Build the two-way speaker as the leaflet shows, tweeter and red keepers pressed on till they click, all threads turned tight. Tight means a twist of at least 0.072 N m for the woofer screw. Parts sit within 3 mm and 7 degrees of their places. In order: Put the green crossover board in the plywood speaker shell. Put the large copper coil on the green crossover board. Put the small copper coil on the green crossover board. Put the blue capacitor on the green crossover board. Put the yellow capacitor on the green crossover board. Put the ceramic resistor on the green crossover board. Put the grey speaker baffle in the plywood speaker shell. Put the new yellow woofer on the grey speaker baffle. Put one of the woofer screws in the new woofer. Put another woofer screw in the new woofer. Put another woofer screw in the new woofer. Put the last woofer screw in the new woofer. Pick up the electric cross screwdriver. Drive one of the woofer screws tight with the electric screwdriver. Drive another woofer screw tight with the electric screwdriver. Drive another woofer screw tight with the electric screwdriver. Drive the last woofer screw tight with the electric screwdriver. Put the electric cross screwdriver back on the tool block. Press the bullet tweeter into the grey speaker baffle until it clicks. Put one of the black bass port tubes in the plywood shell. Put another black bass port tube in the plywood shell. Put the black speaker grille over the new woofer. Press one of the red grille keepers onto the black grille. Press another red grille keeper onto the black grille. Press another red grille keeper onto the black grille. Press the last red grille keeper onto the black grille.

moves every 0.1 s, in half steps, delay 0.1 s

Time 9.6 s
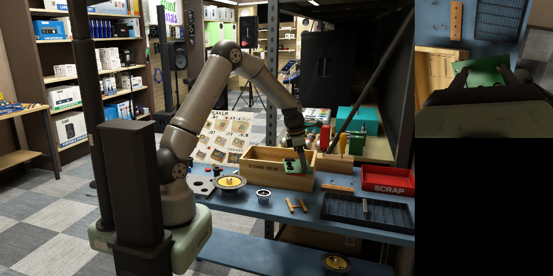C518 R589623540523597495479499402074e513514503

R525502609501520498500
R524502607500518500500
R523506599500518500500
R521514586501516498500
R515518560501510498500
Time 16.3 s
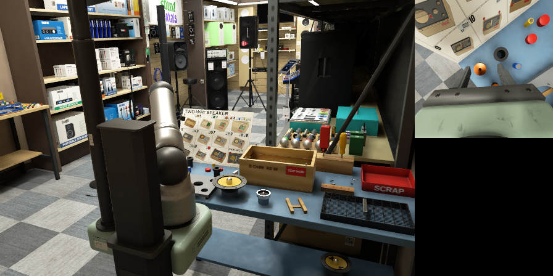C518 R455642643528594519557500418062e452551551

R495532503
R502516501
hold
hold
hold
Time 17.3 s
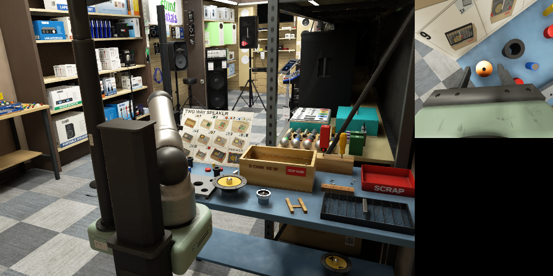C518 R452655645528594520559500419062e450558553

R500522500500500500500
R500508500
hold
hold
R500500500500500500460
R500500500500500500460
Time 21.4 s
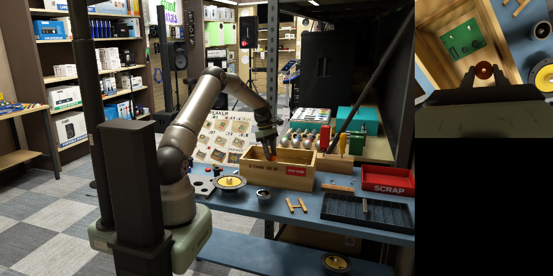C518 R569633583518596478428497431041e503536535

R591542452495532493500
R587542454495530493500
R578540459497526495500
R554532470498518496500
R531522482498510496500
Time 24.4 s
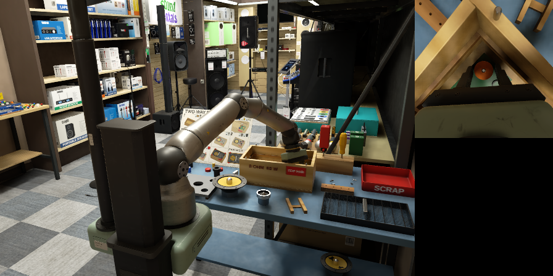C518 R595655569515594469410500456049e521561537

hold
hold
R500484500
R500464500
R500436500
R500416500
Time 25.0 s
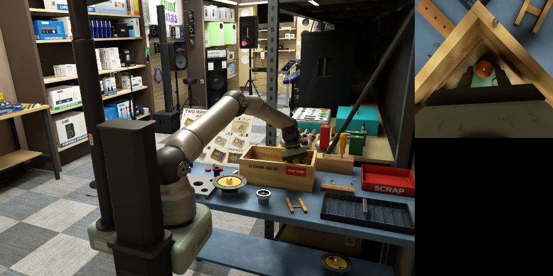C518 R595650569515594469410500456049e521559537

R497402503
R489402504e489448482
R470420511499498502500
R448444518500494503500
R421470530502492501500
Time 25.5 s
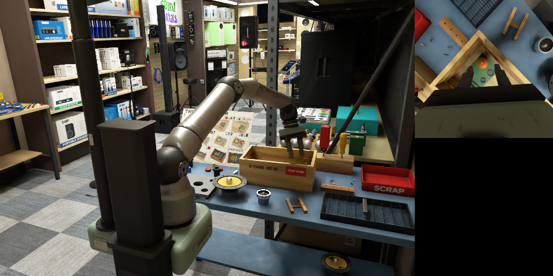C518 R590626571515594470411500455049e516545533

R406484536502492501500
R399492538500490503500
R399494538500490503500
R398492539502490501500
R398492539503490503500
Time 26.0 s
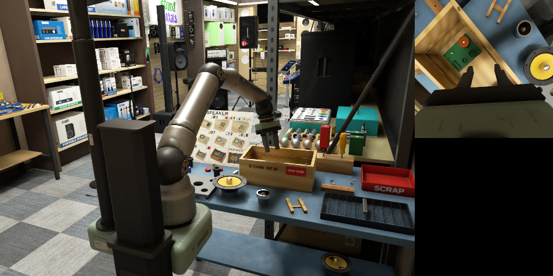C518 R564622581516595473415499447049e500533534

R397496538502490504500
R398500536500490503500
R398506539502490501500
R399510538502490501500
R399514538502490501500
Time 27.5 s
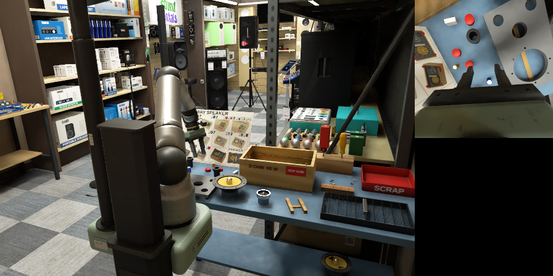C518 R481637611519596482434499425049e462535543

R402534537502490501500
R403532536502490501500
R403532536502490501500
R410534534502490501500
R420534529502492501500
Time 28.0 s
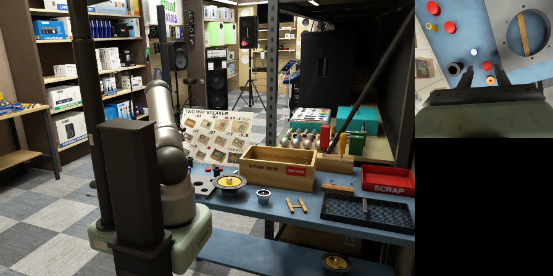C518 R455646621520597485441499419049e450547549

R446526520
R470518511502498501500
R488510505
hold
hold
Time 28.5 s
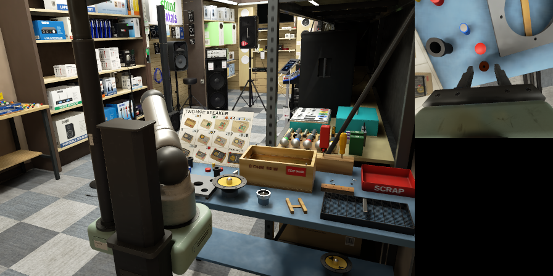C518 R444652625520597486444500417049e444557551

hold
R500508500500498500500
R501518498
R501532498
R503538500
R502532501
R500520500
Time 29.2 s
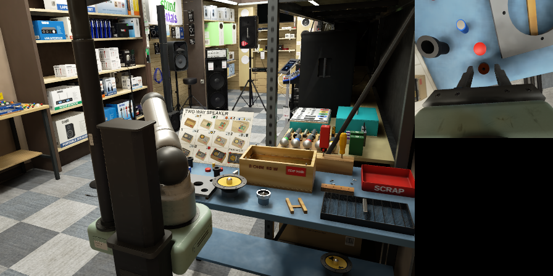C518 R444658624520597486444499417049e444560552

R500510500
hold
hold
R500498500501500498460
R500500500501500498460
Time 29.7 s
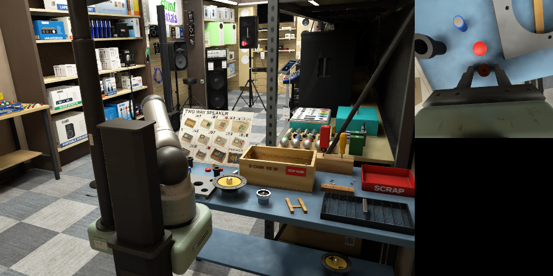C518 R444661625520597486444500417049e444562553

R500500500500500500463
R500500500
hold
hold
R500484500
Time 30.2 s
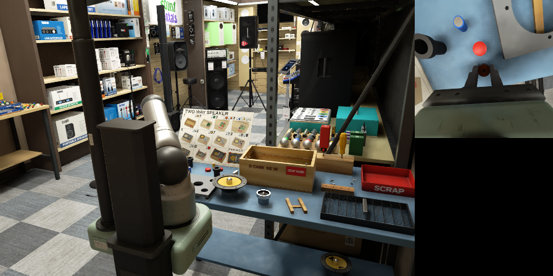C518 R444661625520597487444500417026e443562553

R503464500
R514442496500498500500
R532432490500496500500
R560436485500492500500e536436483
R584450479499490502500
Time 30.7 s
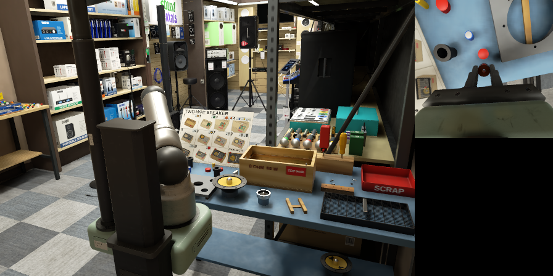C518 R449648623520597488446501416026e445553550

R597462475499488502500
R602464474500488500500
R604464473500488500500
R604464473500486500500
R604466473500486500500
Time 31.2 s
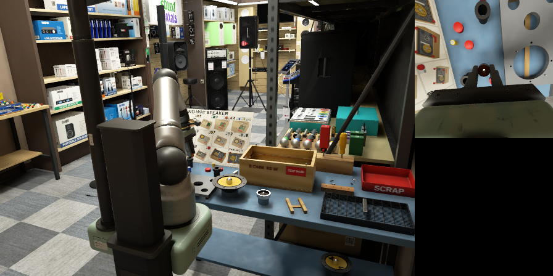C518 R477637617521597490457500410026e458537544

R604466473500488500500
R604466473500488500500
R604464473500486500500
R604466473500486500500
R604466473500488500500
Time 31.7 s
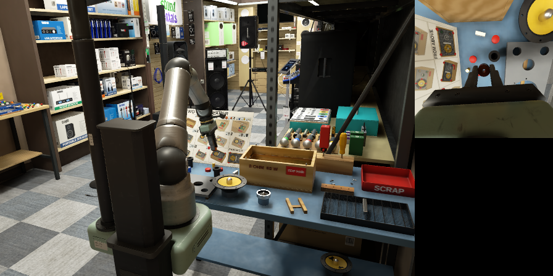C518 R505628609522597493469500405026e472527537

R604468473500488500500
R604470473500488500500
R607480473498486499500e558494478
R607490473498486499500
R608496472500486500500
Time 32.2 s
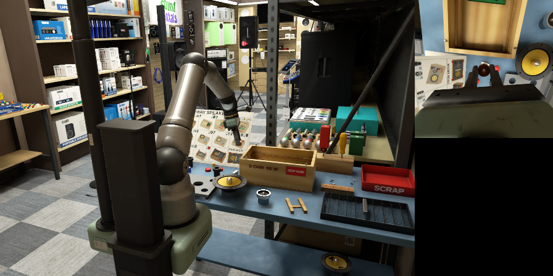C518 R534620602523597495481500402026e486523531

R607502473501486498500
R608508472501488498500
R608514472500488500500
R608518472500486500500
R607522473501486498500
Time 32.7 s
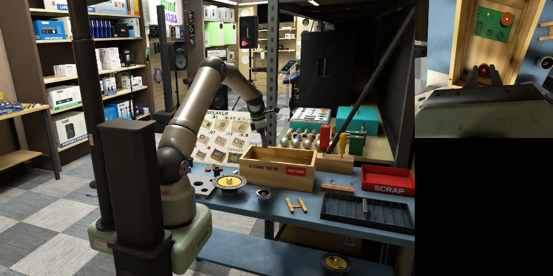C518 R564622595523597498494500400026e502527528

R607522473501486498500
R607520473500486497500
R604524473500488497500
R595528476501488498500
R572542480500490500500
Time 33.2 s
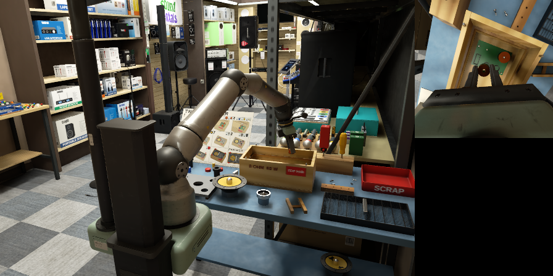C518 R593629588524597501506500400026e519538526

R547558488500494500500
R522572495
R507574498
R500560500
R499538502
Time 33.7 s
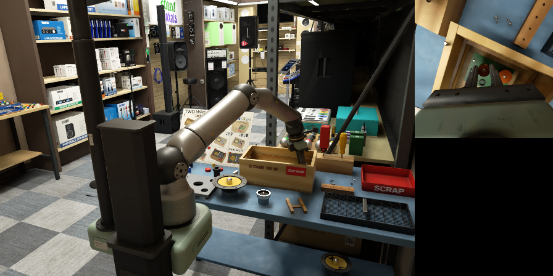C518 R602646585524597502510500401026e529551526

R500516500
R500504500
hold
hold
R498504499
R498510499
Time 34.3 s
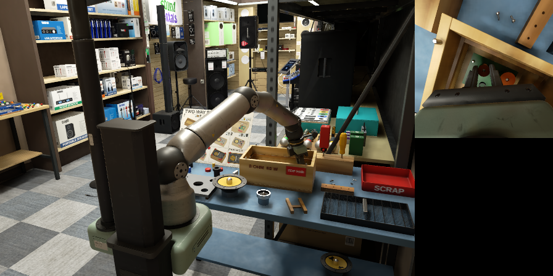C518 R602650585524597502510500401026e529554527

R500518500
R499522502
R499522502
R500518500
R500514500
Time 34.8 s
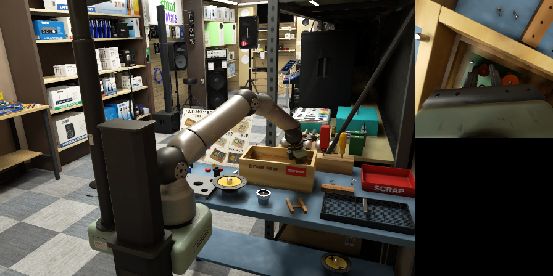C518 R602655585524597502510500401026e530556528

R500510500
hold
hold
R498502499500500500510
R498502499500500500509
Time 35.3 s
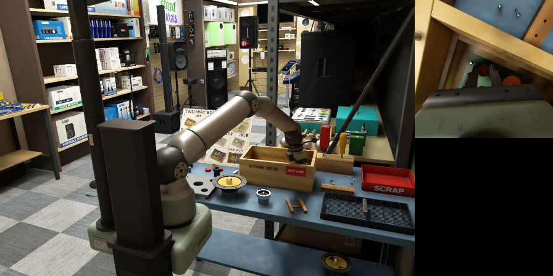C518 R602656585524597502510500401027e530558529

R500500500
hold
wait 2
R500484500
R500464500500500500503
R499436502
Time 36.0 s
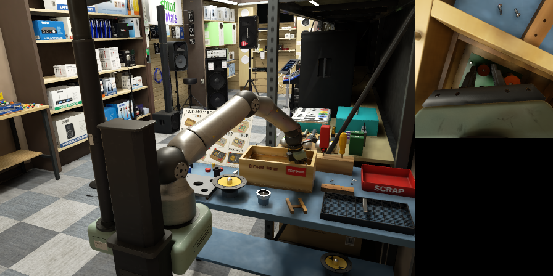C518 R602655585524597502510500401035e530557528

R493416502
R476414506e482444484
R456428512500500503500
R429450518499500504500
R407466526499500504500
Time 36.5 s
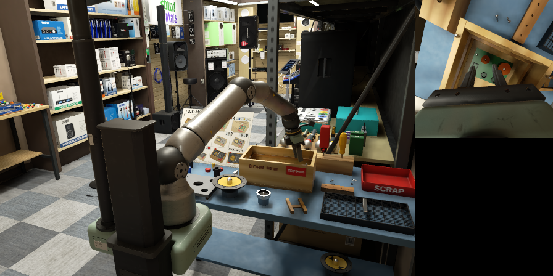C518 R597636587523597503510500401038e525544525

R396474527498500506500
R396478527499500507500
R394478528499500507500
R394476528499500507500
R394480528
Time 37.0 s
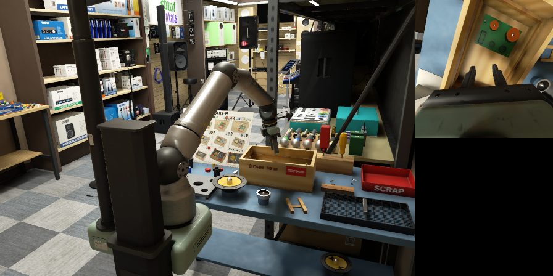C518 R569628594518598502510500401038e511531526

R394484528498500506500
R392490528499500507500
R392496528499500507503
R393504527499500507500
R393512530
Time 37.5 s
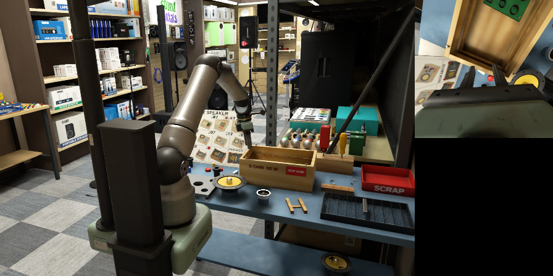C518 R540624601513599501510500401041e497524528

R397524528500500506500
R397532528499500507500
R398540526498500506500e474516525
R398542526499500504500e472518526
R400542525500500506500e467520527
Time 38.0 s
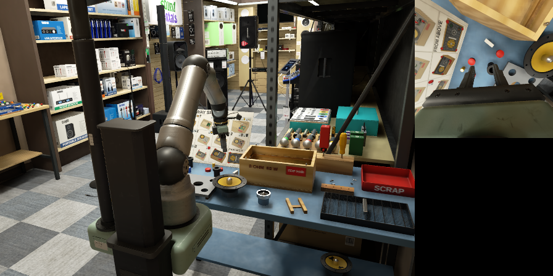C518 R511631609508600500510500401041e487526533

R398542526500500506500
R400542528500500506500
R401542526500500506500
R407540526500500506500
R417538523500500506500
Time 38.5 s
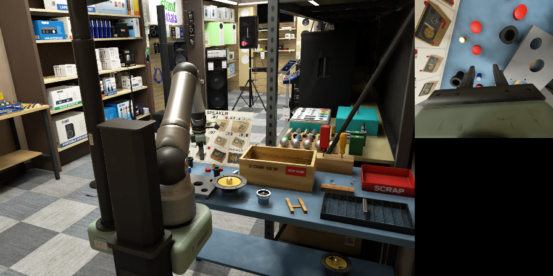C518 R483643615503600500510500401041e477533541

R440530515
R464520508
R483508504
R496504502499500502500
hold
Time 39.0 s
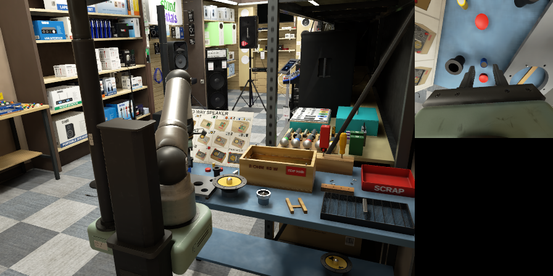C518 R469650619501600500510500401041e470538546

hold
R500508500
R501520498502498501500
R501534498
R500540500
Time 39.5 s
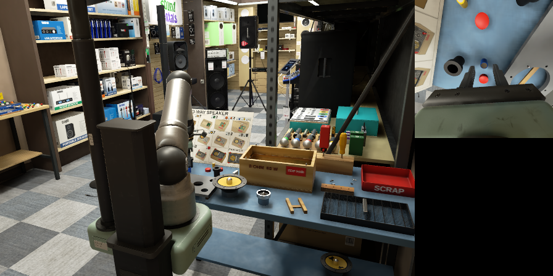C518 R469652619500600500511500401041e471540546

R499534502
R500522500
R501510498
hold
hold
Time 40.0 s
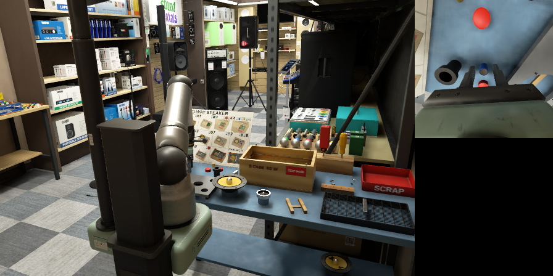C518 R469659619499600500511500401041e471544549

R500500500500500500460
hold
hold
hold
hold
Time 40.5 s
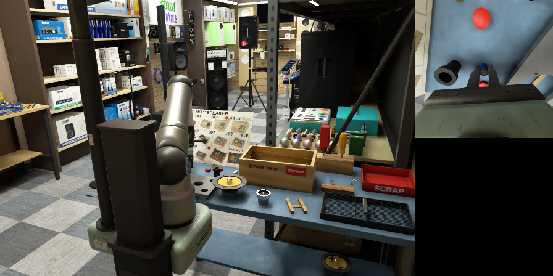C518 R469659619499600500511500401019e471544549

hold
R504486498
R510470495500498500500
R526448491500494500500
R544432485500492500500
R561426475500490500500
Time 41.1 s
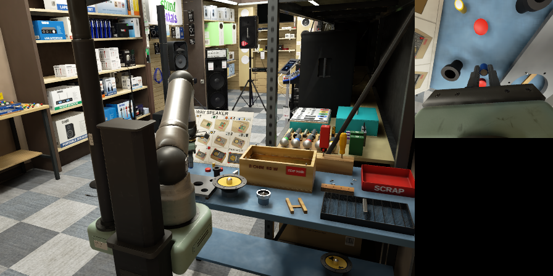C518 R473651618500600500514500401019e473539546

R572428472500488500500
R579432470498486499500
R583436468498486499500e549462458
R585442468500486500500e549466458
R590446466499484502500
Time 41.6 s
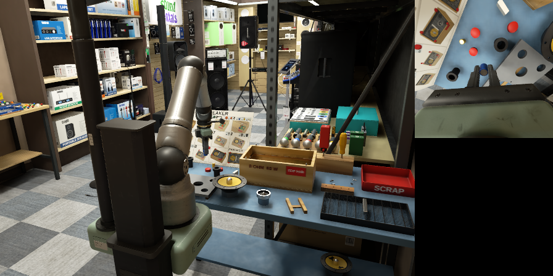C518 R494632610500600501526501403019e483526535

R590446466499484502500
R590450466500484500500
R591454465498484499500
R592460466498484499500
R595472466500484500500
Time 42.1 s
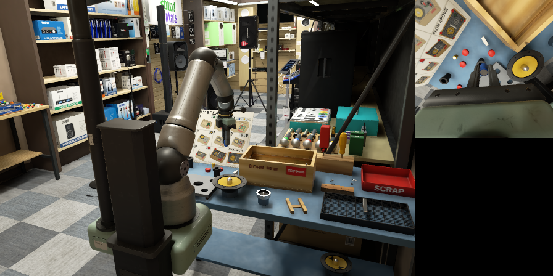C518 R519619600500600500541500409019e494519524

R598486463500484500500
R599498461500484500500
R601506462500482500500
R599518461500482500500
R595530463500484497500
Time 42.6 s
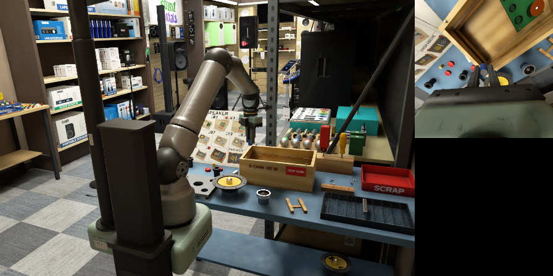C518 R546617590499600500555500417019e506520518

R594538464500484497500
R592544466500484500500
R591552465500486500500e562544490
R587556466501486498500
R574560472501486498500
